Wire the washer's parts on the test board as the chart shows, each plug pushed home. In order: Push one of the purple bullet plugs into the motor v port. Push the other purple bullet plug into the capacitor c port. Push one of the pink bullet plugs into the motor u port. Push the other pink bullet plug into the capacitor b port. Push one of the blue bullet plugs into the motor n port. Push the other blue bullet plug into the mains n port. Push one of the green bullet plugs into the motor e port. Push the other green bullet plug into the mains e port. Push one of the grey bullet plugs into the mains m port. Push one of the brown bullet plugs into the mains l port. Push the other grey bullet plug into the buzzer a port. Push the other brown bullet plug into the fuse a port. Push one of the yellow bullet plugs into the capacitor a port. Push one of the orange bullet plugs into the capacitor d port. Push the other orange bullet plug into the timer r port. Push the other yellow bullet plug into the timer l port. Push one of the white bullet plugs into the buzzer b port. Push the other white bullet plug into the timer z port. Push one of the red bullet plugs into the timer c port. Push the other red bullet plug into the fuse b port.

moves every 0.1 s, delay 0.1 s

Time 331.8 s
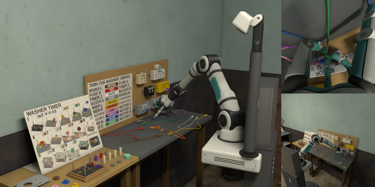C513 R526667859445567550439427530017t500483632i613464629m511512632r489513632l388464630e594569749

R493495503505498507500
R491494505506499508500
R492494505505499506500m479514496r522512494
R492493506m479514496r522512494
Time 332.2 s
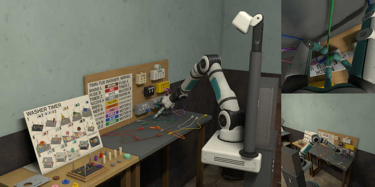C513 R526667859438558553445420524021t500484632i613464629m511516635r489516634l388464630e595569750

R491494506t500500501m478513496r522511495
R491495506
R491497505m477513497
R491498505m477513497
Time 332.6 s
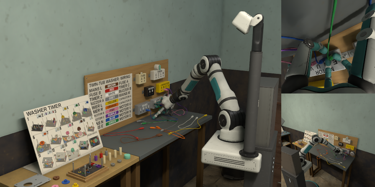C513 R525667860437556554447418522020t500483633i613464629m512515633r490514632l388464630e595570751

R491497505m476513497
R491496505i499500500m476513497r521512497
hold
Ri500499499m476513496
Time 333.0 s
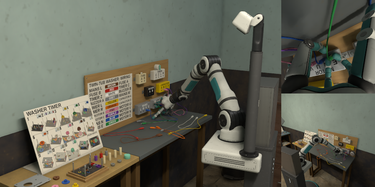C513 R525667860436555554447418522019t500483633i612464630m512514633r490514632l388464630e594570751

hold
Rm475513496
Rt500499500r520514498
R493498503t500495500m478516497r518517498
R495499502t500492500i500500501m480520497r515521498
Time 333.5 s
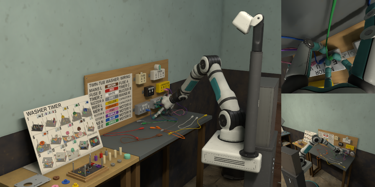C513 R525667860436555554447418522020t500482633i613463629m512515633r490514632l388464630e594570752

R496499502t500490500m483523497r512525498
R497499501t500492499m485523496r510525498
R497497501i499500501m487522497r509523499
R497496501t500498500m487520498r510521499
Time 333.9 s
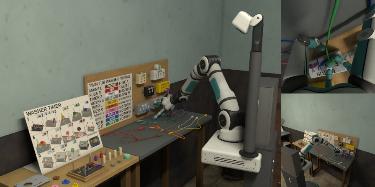C513 R526669860436556553447418523040t500471632i613466630m512525631r488526631l388464630e595571752

R497495501i499497499m486518498r509518500
R497495501i500495499m488515499r508516500
R497495501i500493498m489513500r508513501
R498494501i502492496m490512500r508510501
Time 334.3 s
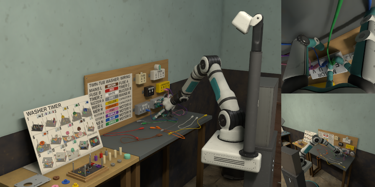C513 R526670859436556553448418524047t500471633i612468631m512529631r487531632l388464630e595571752

R500494500i502491495m491511501r508508501
R502493498t500502500i502491496m496508501r503505501
R507491494501499499500i501495498m503498500r497495500l499499499
R512491490498499500500t500501499i501498499m507491498r492491499l500499500
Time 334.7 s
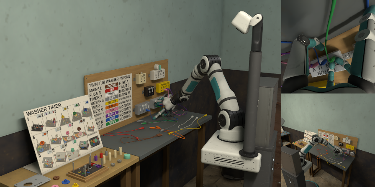C513 R527668858436556553448418524051t500472633i611462630m510534633r489535634l388464630e596569750

R515488484494498499500i500501500m508490499r493491499
R515484477491496496500i501501499m505497500r496496500l499500499
R512483472490493493500m500497500r500496499
R509486470489491491500t500500501m498497500r502496499
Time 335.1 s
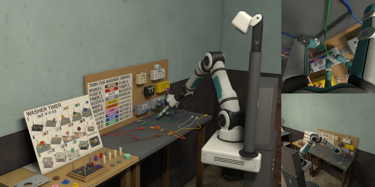C513 R533662849436564542443424530045t500472632i612464630m518525633r481526634l388463630e600563743

R508488469489490491500m498497500
R507491466491492491500t500501500m500499500r501499499
R506495460493496490500m500499500r501498500
R495499454493499488500r501499500
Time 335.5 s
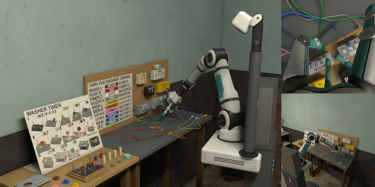C513 R536659834443577527430436532040t500473632i613464629m517523632r483523632l387463629e602558735

R483502451493499486500
R474503451493496484500
R470504453493492484500
R468505456494488484500
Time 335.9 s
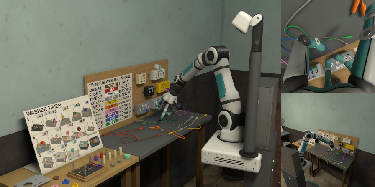C513 R527661813460590516416457533039t500473632i613464629m517522632r484523632l387463629e598555726

R467506459494484484500
R466506461495482484500
R465506463497481485500
R464507466498480486500
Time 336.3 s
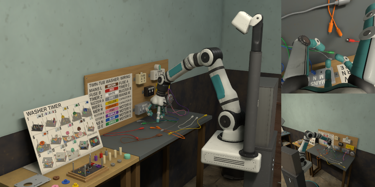C513 R513665795481598503403481511039t500473632i613464629m517522632r484523632l387463629e588558727

R464509470499480486500
R466511477500482488500
R468512486500486491500
R479512494495492495500
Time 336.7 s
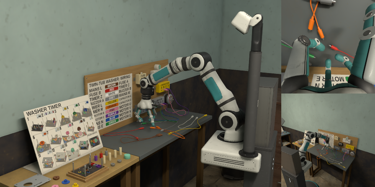C513 R498669785499600500401499485039t500473632i613464629m517522632r484523632l387463629e573566729

R492511499489497497500
R500509502486499498500
R502506503487500499500
R501505502492500499500
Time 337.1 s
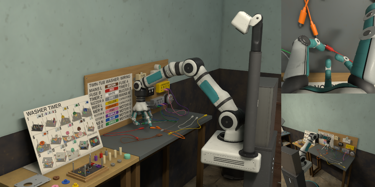C513 R496674784504599484402501482039t500473632i613464629m517522632r484523632l387463629e568572734

R501504500497500500500
R505502495
R511500491
R513499489
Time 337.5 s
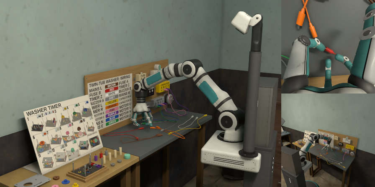C513 R497675783504598480402500482039t500473632i613464629m517522632r484523632l387463629e567575737

R513499491
R513499492
R513499493
R514499492
